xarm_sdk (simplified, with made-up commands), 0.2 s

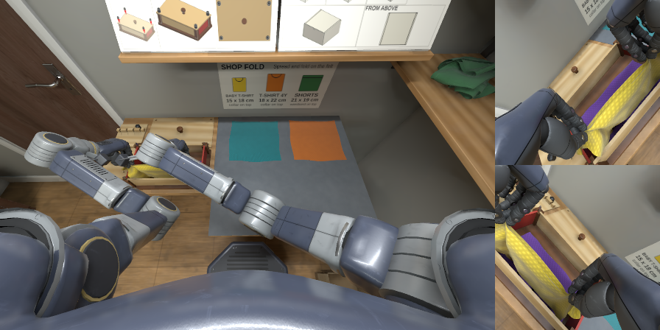R 438 266 151, -6 -2 -100, 96 27 -6, 0, tips 15 40 124, 22 51 126, 5 49 125, -13 47 122, -28 49 109. L 439 440 151, -6 1 -100, -96 28 6, 0, tips 15 -34 123, 21 -47 125, 5 -44 124, -12 -47 122, -28 -49 109. Base. Head 0 60. Camera 100 3 724, 50 0 -87, 0 -100 0
right.set_servo_cartesian([438.4, 265.8, 151.3, -176.4, 0.1, 105.6])
right.set_gripper_position(0)
right.move_thumb(15.2, 39.9, 124.1)
right.move_index(21.8, 50.9, 125.6)
right.move_middle(5.0, 48.9, 125.2)
right.move_ring(-12.5, 47.4, 121.9)
right.move_little(-28.1, 48.9, 109.4)
left.set_servo_cartesian([439.3, 440.0, 150.6, 176.3, -0.4, -106.2])
left.set_gripper_position(0)
left.move_thumb(15.3, -34.0, 123.4)
left.move_index(20.7, -47.2, 124.6)
left.move_middle(5.3, -43.9, 124.1)
left.move_ring(-12.3, -46.9, 121.7)
left.move_little(-27.8, -48.7, 109.0)
base.move(0.0, 0.0, 0.0)
head.move(0.1, 60.1)

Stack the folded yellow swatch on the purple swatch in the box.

right.set_servo_cartesian([433.6, 264.6, 146.3, -175.8, 0.4, 105.5])
right.set_gripper_position(3)
right.move_thumb(19.9, 74.3, 105.5)
right.move_index(19.1, 30.7, 115.5)
right.move_middle(4.8, 40.0, 120.4)
right.move_ring(-12.5, 48.1, 121.9)
right.move_little(-28.0, 49.6, 109.4)
left.set_servo_cartesian([435.2, 439.5, 145.6, 176.0, -0.3, -106.2])
left.move_thumb(19.2, -66.1, 107.7)
left.move_index(18.2, -28.3, 115.5)
left.move_middle(4.9, -37.4, 120.1)
left.move_ring(-12.3, -47.6, 121.7)
left.move_little(-27.6, -49.4, 109.0)
base.move(0.0, 0.1, 0.0)
